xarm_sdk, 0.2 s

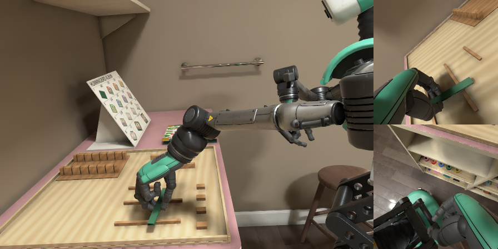R 257 -15 62, -74 4 -67, 61 46 -64, 4, tips 16 33 124, 16 60 125, 6 44 75, -10 40 66, -22 39 59. L 473 462 33, 4 1 -100, -89 -46 -4, 9, tips 14 -35 124, 24 -58 125, 6 -59 125, -10 -41 58, -21 -40 53. Base. Camera 56 952 385, 53 -81 -26, -84 -53 -7
right.set_servo_cartesian([256.7, -14.7, 62.2, -136.2, -21.4, 107.9])
right.set_gripper_position(36)
right.move_thumb(15.5, 33.0, 124.0)
right.move_index(15.5, 60.4, 125.1)
right.move_middle(6.1, 43.7, 74.6)
right.move_ring(-9.6, 40.0, 65.8)
right.move_little(-21.6, 39.3, 59.4)
left.set_servo_cartesian([472.7, 462.0, 33.1, -177.7, -0.4, -62.7])
left.set_gripper_position(75)
left.move_thumb(14.4, -34.9, 124.2)
left.move_index(23.5, -57.9, 125.4)
left.move_middle(6.0, -58.9, 125.0)
left.move_ring(-9.7, -40.9, 58.0)
left.move_little(-21.3, -39.7, 53.3)
base.move(0.0, 0.0, 0.0)

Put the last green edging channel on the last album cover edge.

right.set_servo_cartesian([256.7, -14.9, 62.2, -136.2, -21.4, 107.9])
right.set_gripper_position(39)
right.move_thumb(15.4, 32.9, 124.0)
right.move_index(15.3, 60.9, 125.2)
right.move_middle(6.1, 43.6, 74.5)
right.move_ring(-9.6, 39.9, 65.7)
right.move_little(-21.3, 39.4, 59.1)
left.set_servo_cartesian([472.2, 462.1, 62.2, -177.8, -0.3, -62.7])
left.set_gripper_position(0)
left.move_thumb(17.7, -58.5, 114.9)
left.move_index(21.3, -45.5, 120.7)
left.move_middle(5.5, -49.4, 120.4)
left.move_ring(-9.8, -41.3, 57.3)
left.move_little(-21.1, -40.2, 52.7)
